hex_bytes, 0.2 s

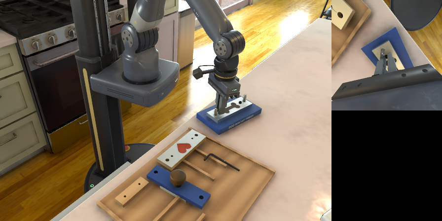R 180 558 774, 0 100 1, -37 0 93, 8. Base. Camera 609, 0 59 81, 100 0 0

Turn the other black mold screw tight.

7F87FB7FA802800A51CA5800800800
